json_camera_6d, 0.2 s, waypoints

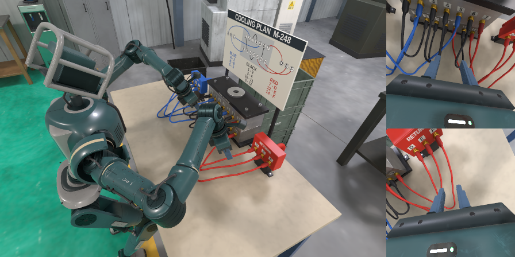R 130 90 798, 38 66 65, 11 66 -74, 28. L 21 -97 992, 45 48 76, 45 61 -65, 48. Base. Camera 808, 1 -75 -67
{"right": {"position": [0.130, 0.090, 0.798], "rotation": [0.920, -0.351, -0.174, 0.113, 0.663, -0.740], "gripper": 0.028}, "left": {"position": [0.021, -0.097, 0.992], "rotation": [0.774, -0.631, -0.055, 0.450, 0.609, -0.653], "gripper": 0.048}, "base": [0.000, 0.000, 0.000]}

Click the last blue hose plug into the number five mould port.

{"right": {"position": [0.130, 0.090, 0.798], "rotation": [0.920, -0.352, -0.174, 0.113, 0.662, -0.741], "gripper": 0.028}, "left": {"position": [0.002, -0.094, 0.982], "rotation": [0.773, -0.633, -0.047, 0.454, 0.603, -0.656], "gripper": 0.051}, "base": [0.000, 0.000, 0.000]}
